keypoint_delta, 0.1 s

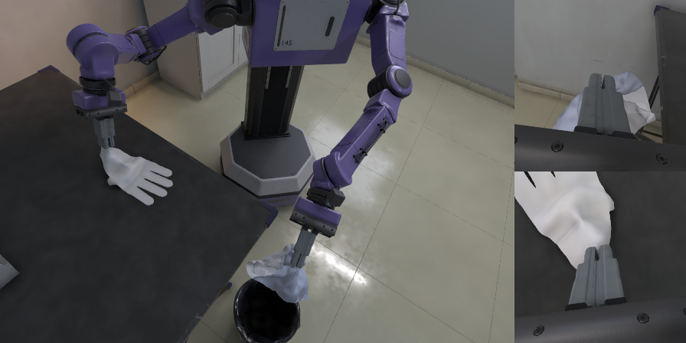R -318 545 447, -6 90 -42, -61 -37 -70, 3. L 133 565 178, -39 31 -87, -91 0 41, 2. Camera 1342, 7 82 57, 100 -9 0

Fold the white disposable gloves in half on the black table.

R531478482475505518472500510 L500500500496500502504500498
